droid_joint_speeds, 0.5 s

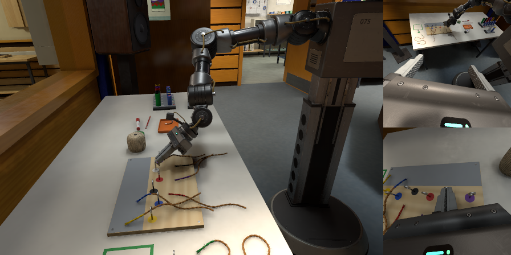R joints 28 85 -68 90 -25 -51 -33, 383 -787 45, 29 -72 -63, -93 -38 0, 3. L joints 101 32 -74 85 -62 46 -120, 540 59 457, -21 -82 -53, -96 28 -7, 110. Torso joints 776. Camera 1092 -618 492, -91 -7 -42, -6 100 -2

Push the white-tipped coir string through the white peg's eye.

[-0.01, 0.01, 0.01, 0.14, -0.10, -0.13, 0.13, 1.00, 0.00, 0.00, 0.00, 0.00, 0.00, 0.00, 0.00, 0.00, 0.000]
